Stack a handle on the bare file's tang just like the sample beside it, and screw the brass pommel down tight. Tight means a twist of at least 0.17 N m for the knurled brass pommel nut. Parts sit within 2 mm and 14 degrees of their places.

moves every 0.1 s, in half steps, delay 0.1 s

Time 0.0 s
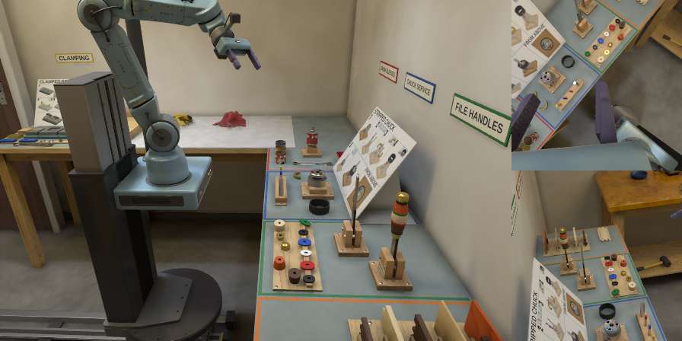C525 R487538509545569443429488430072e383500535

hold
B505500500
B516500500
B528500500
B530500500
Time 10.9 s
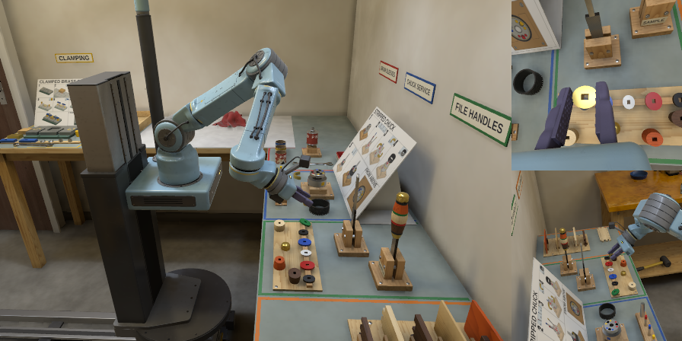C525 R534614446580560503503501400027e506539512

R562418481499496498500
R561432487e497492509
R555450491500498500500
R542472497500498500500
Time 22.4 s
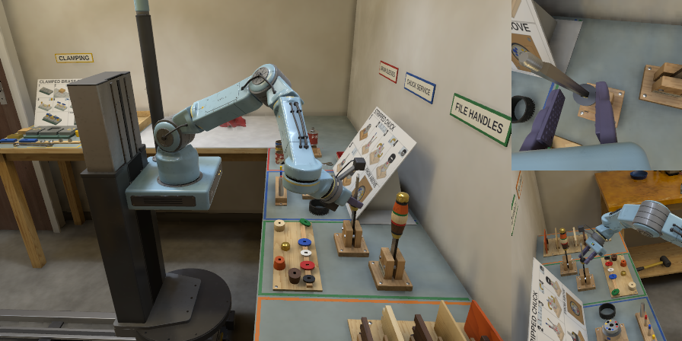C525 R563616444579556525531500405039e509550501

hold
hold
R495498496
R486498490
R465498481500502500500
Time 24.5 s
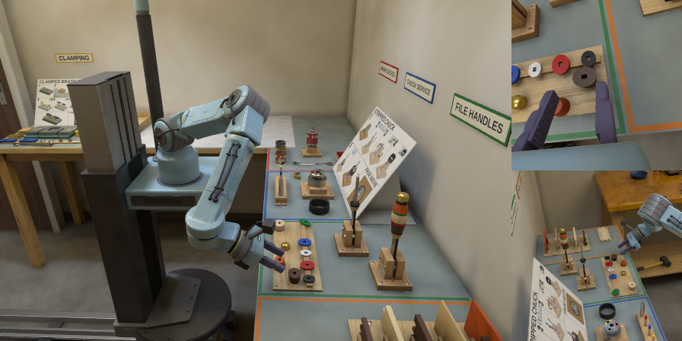C525 R511637409584554494492500400047e492559472

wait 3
R507508500
R518516497
R529526497
R535530498
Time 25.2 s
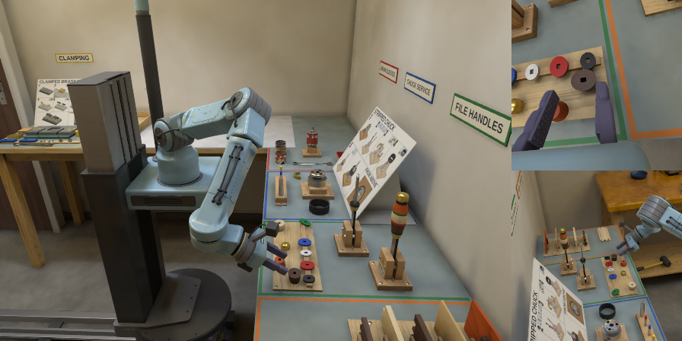C525 R514639408584555494493500400047e493561472

R533530499
R524526500499502498500e518530505
R513516501e513520505
R507510503498500501484e507510503
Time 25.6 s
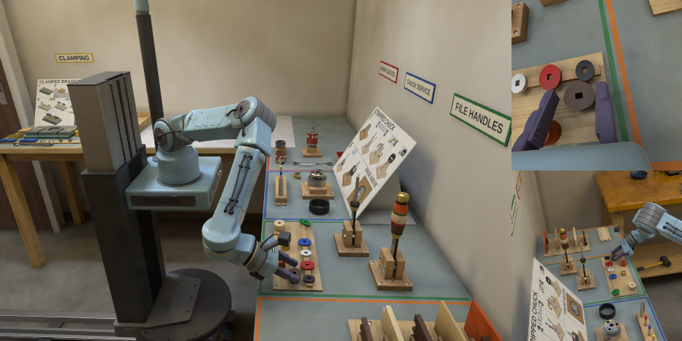C525 R520645408584554493492500400047e496567473

R501504502
R500502503
hold
hold
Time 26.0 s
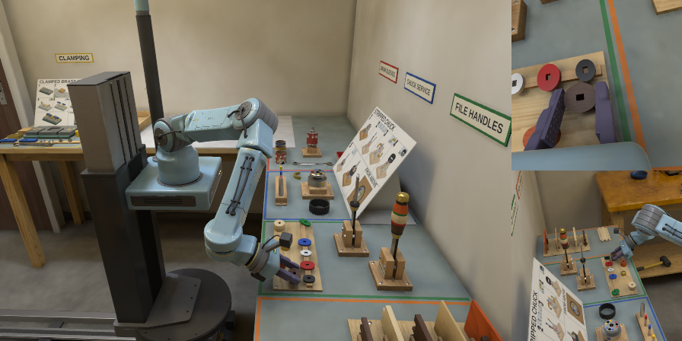C525 R520646409584554493492500400036e497568473

hold
R500500500500500500494
hold
hold
R500490500
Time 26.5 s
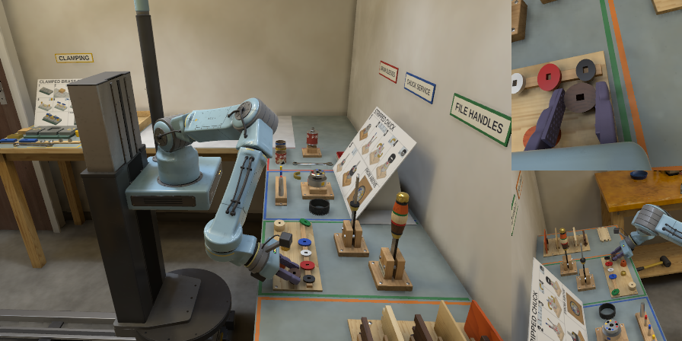C525 R520646409584554493492500400035e497568473

R501478502
R508458509
R517442517
R527430532
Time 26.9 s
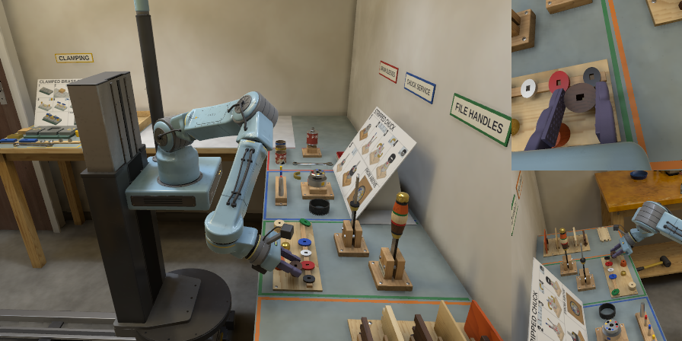C525 R521639410584554493492499400035e497564475

R538424547
R542424554
R546424556
R547422557
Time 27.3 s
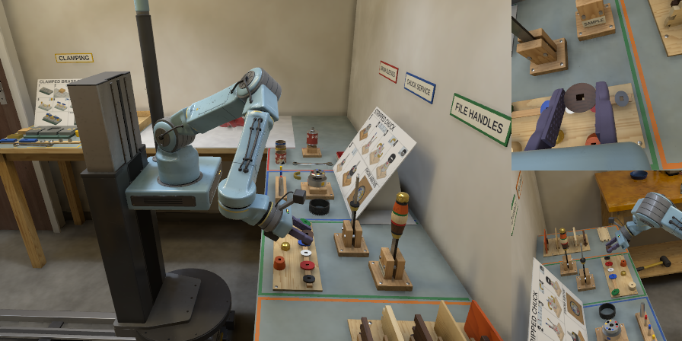C525 R529623420584554493492500400035e500551487

R548420559
R547422557e505450577
R547424557e502454577
R550426555500498500500e499456572
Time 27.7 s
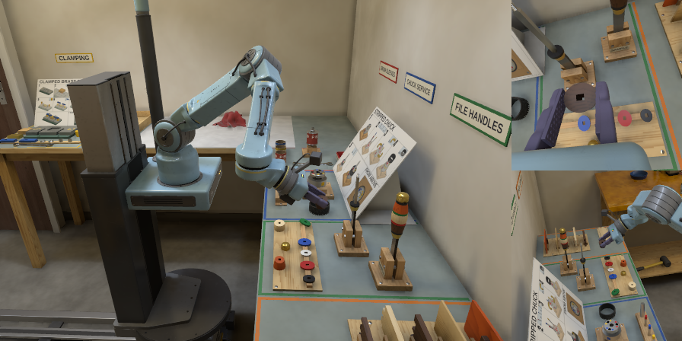C525 R540606433583555493492500400035e502538504

R548432547e495464562
R548446535
R545460522
R536476509
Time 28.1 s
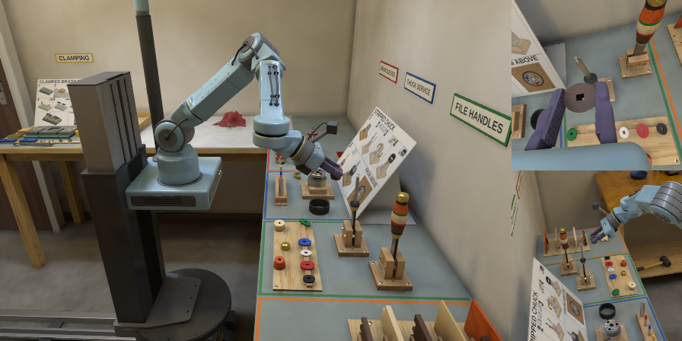C525 R550593442583555494493500400035e501530518

R523488501
R512496499
hold
hold
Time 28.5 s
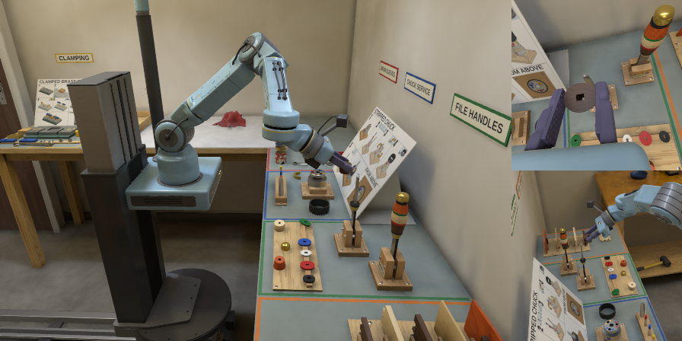C525 R554590443584555494493500400035e502530520

hold
R510500500
R522500500
R533502499
R539504497
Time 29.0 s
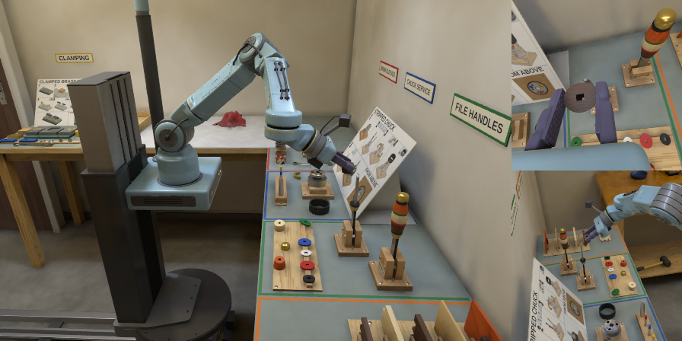C525 R556590443584555494493500400035e502531520

R530508498
R516510499
R504514499
R500522500
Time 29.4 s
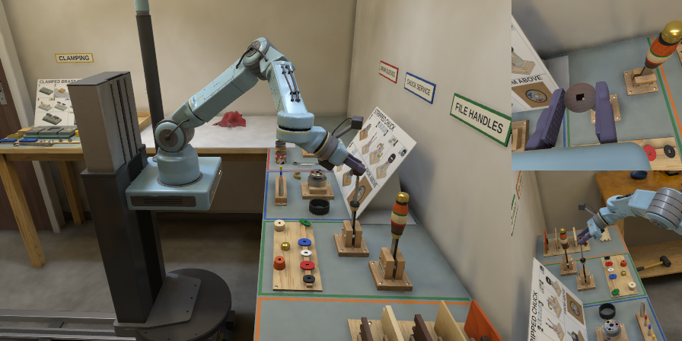C525 R563592442584555494493500400035e505534519

R500532500
R500542500
R500556500
R500564500e522536490
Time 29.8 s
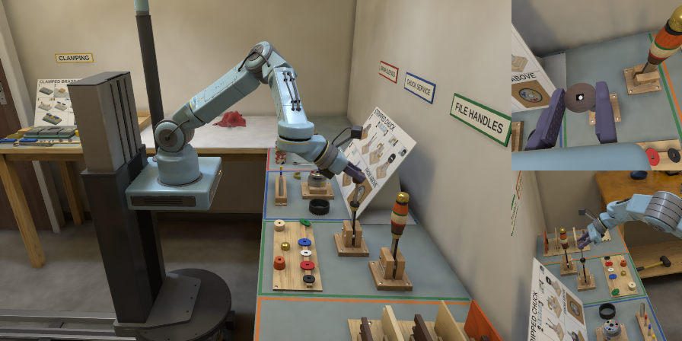C525 R563599442584555494493500400035e507537518

R500560500e522536490
R500550500
R498532501
R500516500
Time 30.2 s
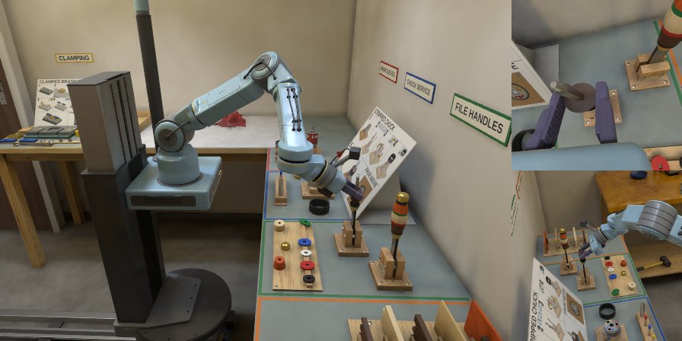C525 R563611442584555494493500400035e511544516

hold
R500502500
hold
hold
R500502500500500500512
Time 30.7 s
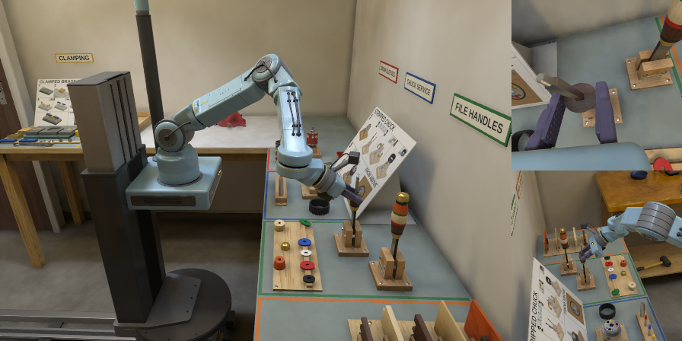C525 R563613442584554494493500400035e511545515

hold
R502500499
hold
hold
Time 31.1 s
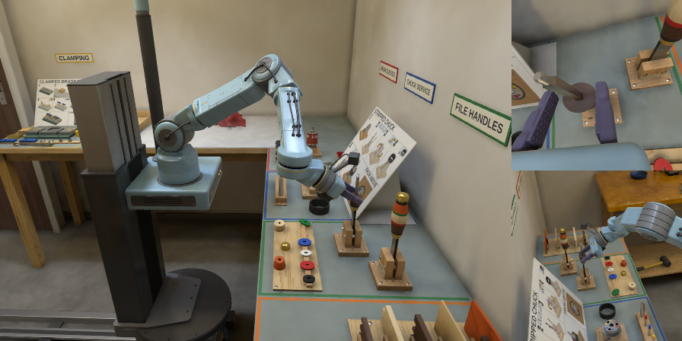C525 R563613442584554494493500400048e511545515

hold
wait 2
R492500499
R483500497
R465500495500506500500
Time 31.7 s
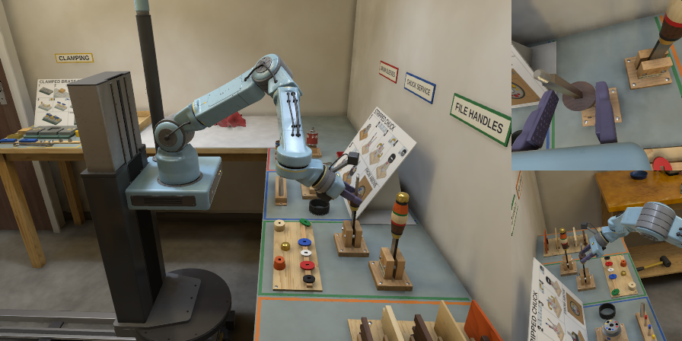C525 R561613442584554494493500400048e511544515

R448504495500514503500
R438514492500530503500
R435526487501548504500
R434536482502560506500e522514553
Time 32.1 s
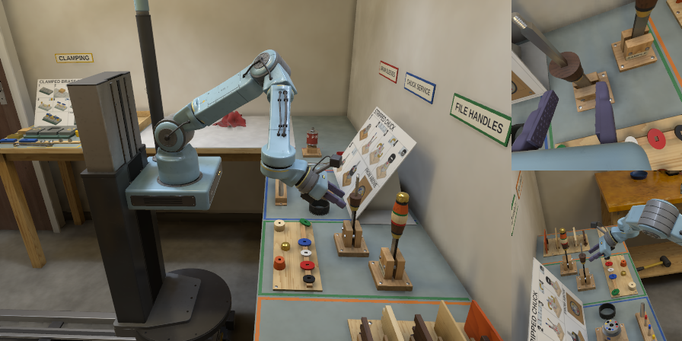C525 R550615440581556480476500403048e510542517

R435540480502566506500e528526558
R435542480503570505500e530534557
R434542482503570505500
R433544481503570505500
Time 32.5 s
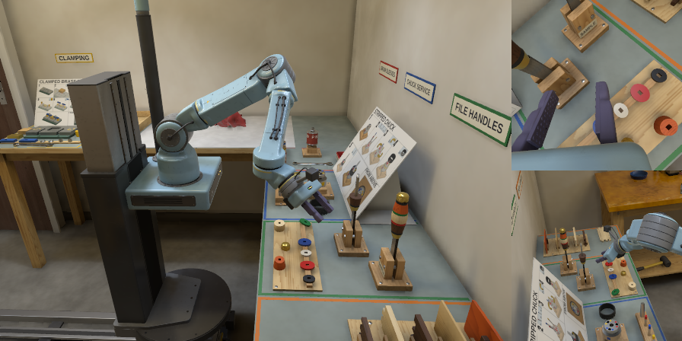C525 R536624436560560447433501426048e515546528

R434544482505568504500
R444544483504564502500
R457542484504556502497
R475534486501540502497
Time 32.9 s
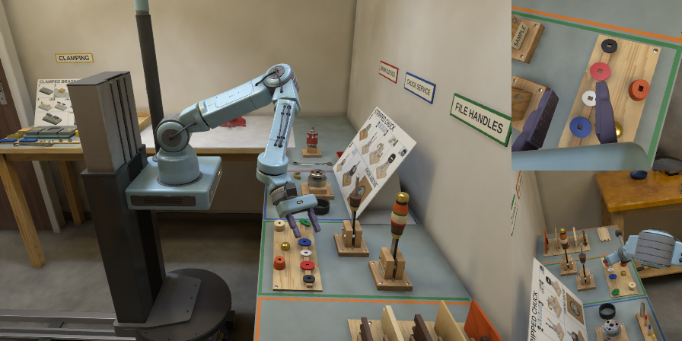C525 R522635432523564427405500470047e520556536

R488522489500524500497
R499512496500512500500
hold
hold
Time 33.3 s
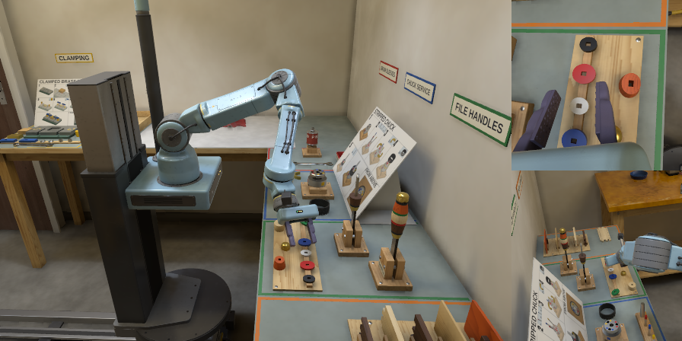C525 R520638430514564425402500481044e521558535

R500500500
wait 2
R503508493
R504516485
R506528474
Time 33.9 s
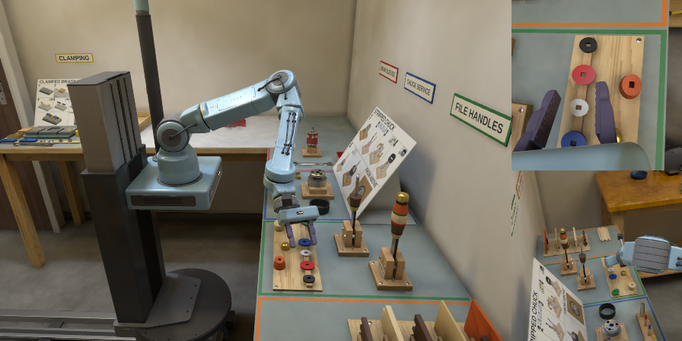C525 R520639429514564425402500481044e522559535

R507536468
R507534468
R507524475
R505514487
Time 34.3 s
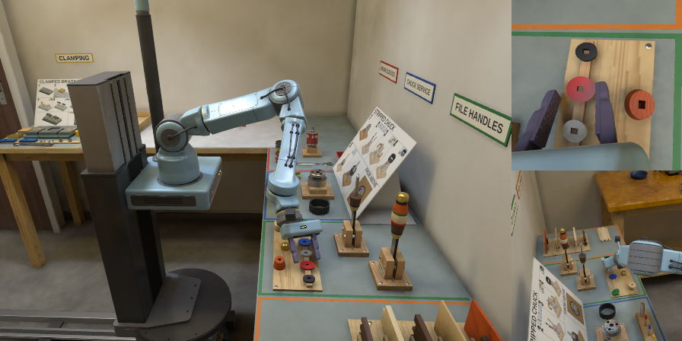C525 R522646422514564425402500481044e524567527

R504508495500500500486
R502504499
R502502499
R503500500
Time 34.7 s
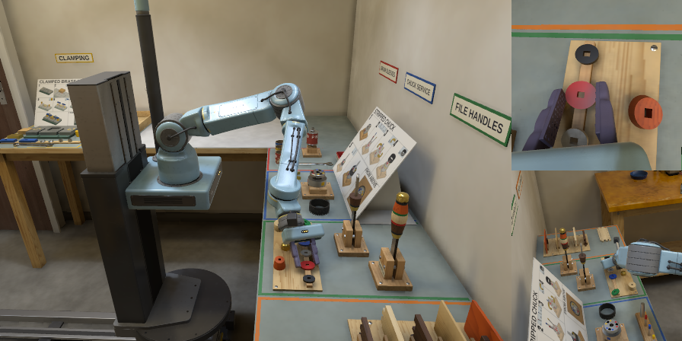C525 R523647422514564425402500481036e524568527

hold
hold
R500500500500500500493
R500500500500500500504
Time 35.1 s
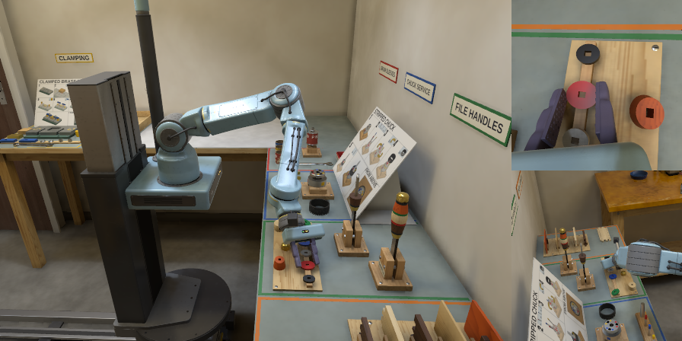C525 R523647422514564425402500481035e524568527

hold
hold
R500490500
R503476500500496500500
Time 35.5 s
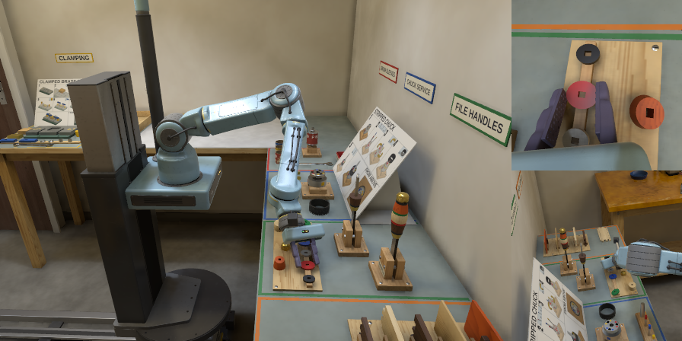C525 R523647422514564425402500481035e524568527

R511458505500484500500
R520444511500472500500
R531432517500456500500
R542426522500444500500
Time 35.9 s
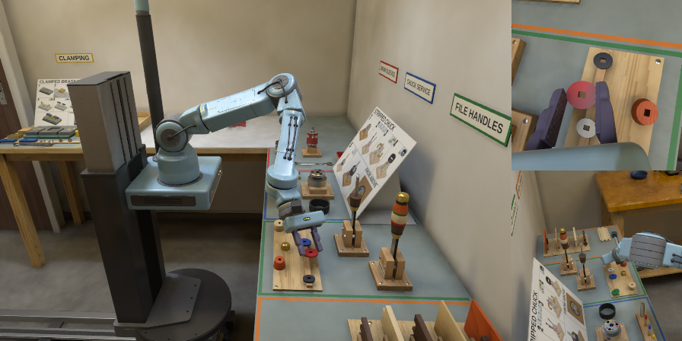C525 R526637423526564427406500466035e521561528

R543426524500436500500
R543426526500434500500
R544426528502434499500
R545426530503434500500
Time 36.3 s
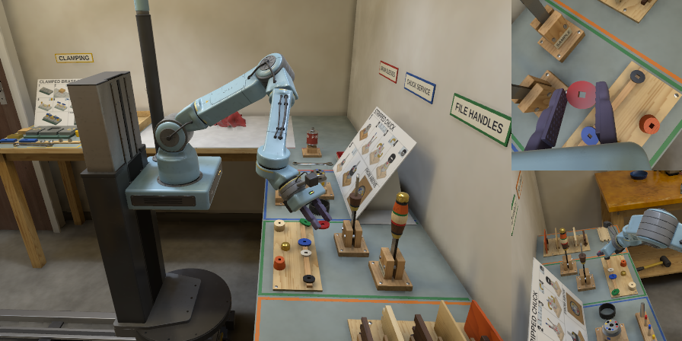C525 R536621429556563447432500427035e514545525

R544426528501432502500
R542426529500434500500
R543428531502434499500
R544434528502436499500
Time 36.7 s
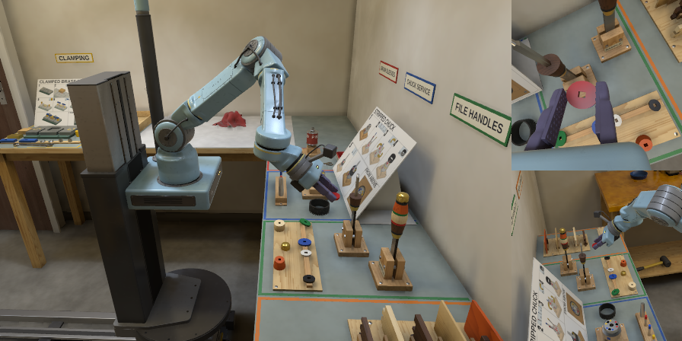C525 R545605435575563480474500403035e503533517

R542448525502444499500
R541460520500452500500
R532476514500466500500
R522490507500482500500
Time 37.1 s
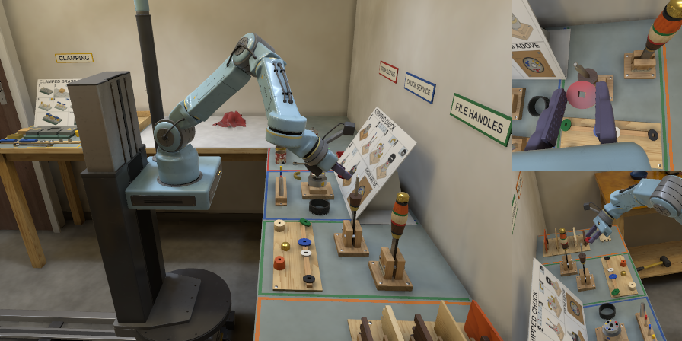C525 R554594440577563510513500401035e497530509

R512496504500492500500
hold
R500500500
hold
hold
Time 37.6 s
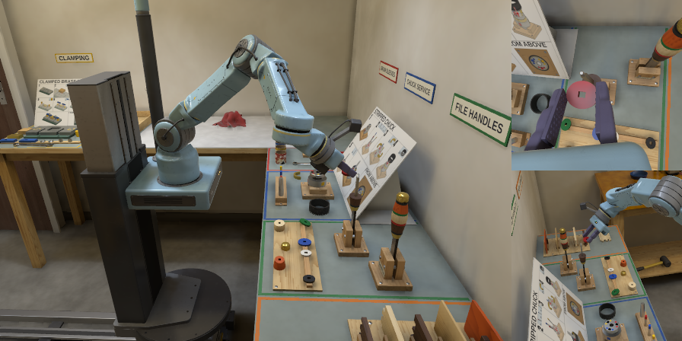C525 R556593441576563515519500402035e497531507

R511500502
R521500505
R529504507
R532506507
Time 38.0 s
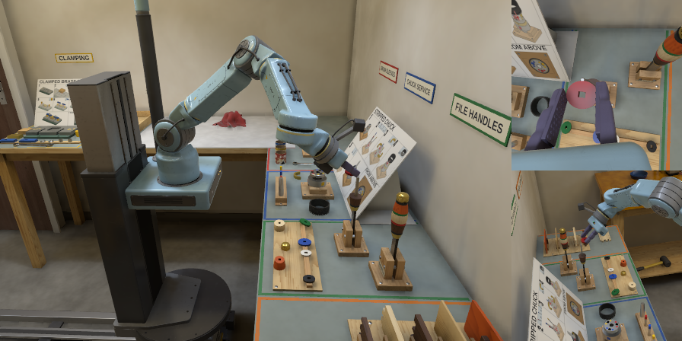C525 R559593442576563515519500402035e498531507

R522510504
R511512502
R502518499502500499500
R500526500
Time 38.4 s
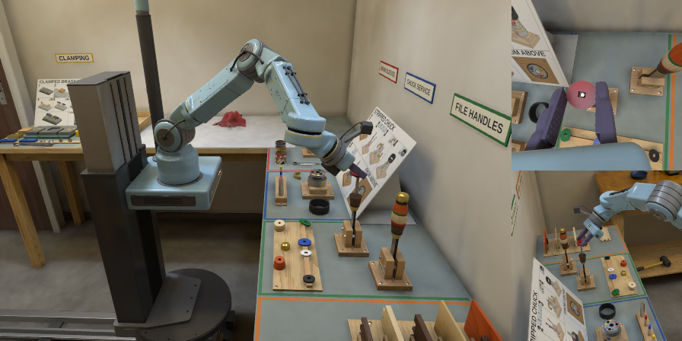C525 R563596443576563515519500402035e500534507

R500540500
R500550500e519528496
R500550500
R498546501
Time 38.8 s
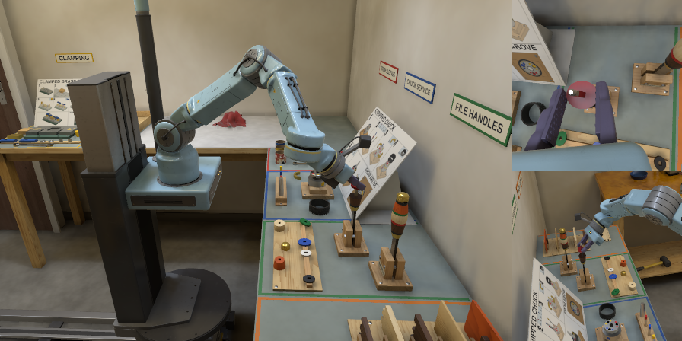C525 R563604442576563515519500402035e503538506

R498532501
R500518500
hold
hold
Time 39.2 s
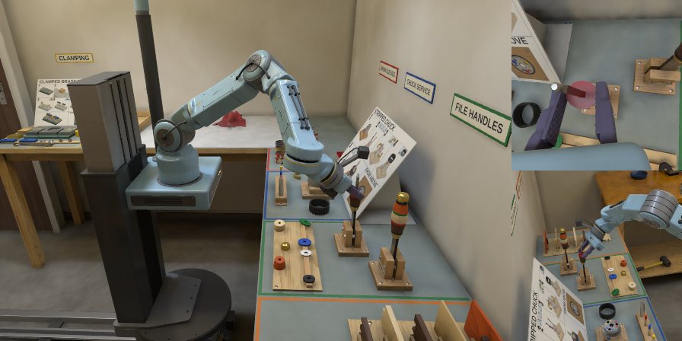C525 R563610443577562515519500402035e505541505

R502504499498498501512
hold
hold
hold
hold
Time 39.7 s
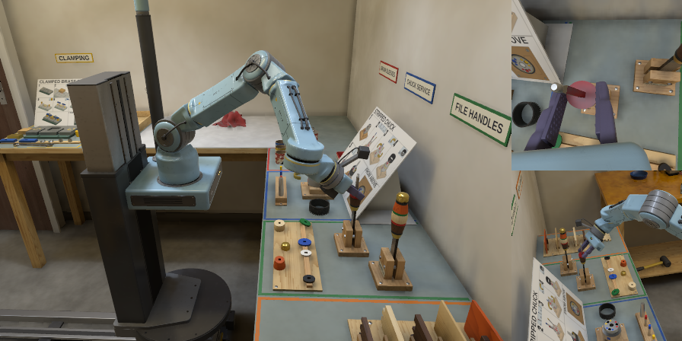C525 R563610443577562515520500402035e505541505

hold
hold
hold
hold
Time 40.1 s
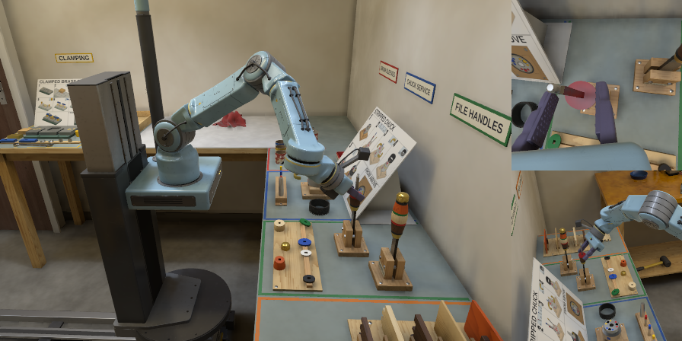C525 R563610442576563515520500402047e505542505

hold
R493500497
R487500495
R469500495500502500500
R452502497500504500500
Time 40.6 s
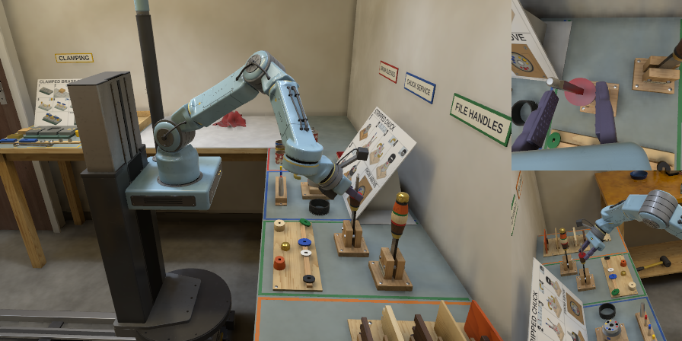C525 R562610442576563515520500402047e504541504

R431510506500506500500
R419522517502508499500
R415532532502510499500
R414540541500514500500e494482519
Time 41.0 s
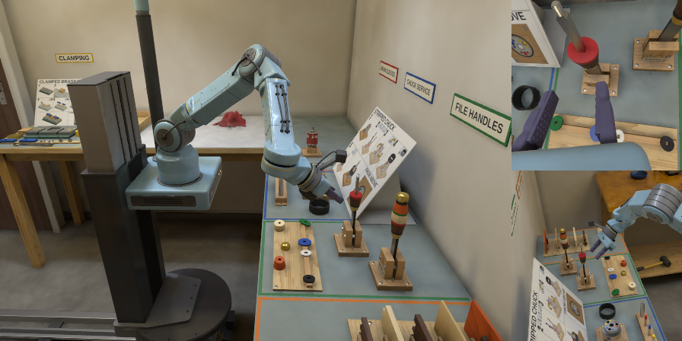C525 R548613443577562512515500401047e501536505

R416542544499514498500e499488516
R416544544502514499500e496492505
R412544542502514499500e495496496
R413542543500514500500
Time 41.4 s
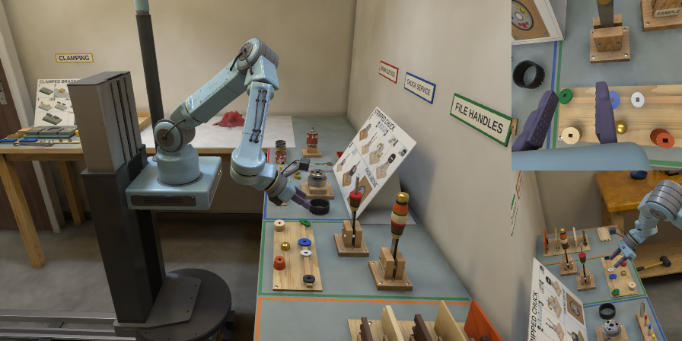C525 R529622453579562504505500400047e500533508

R415544542500514500500
R423544539500514497500
R440544532502512499500
R460540523500510500500
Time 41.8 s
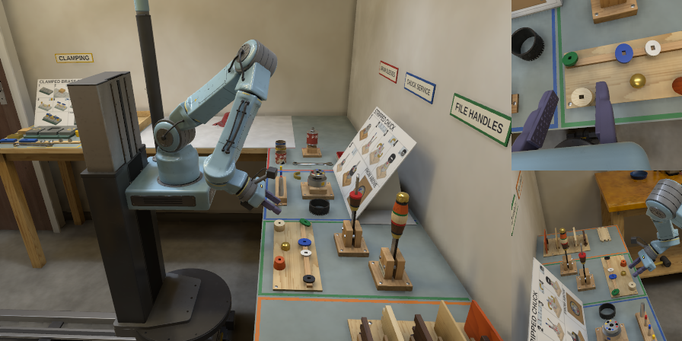C525 R509632463579560494493500400047e499536501

R480530514500508500500
R493520505
R501510502500502500500
hold
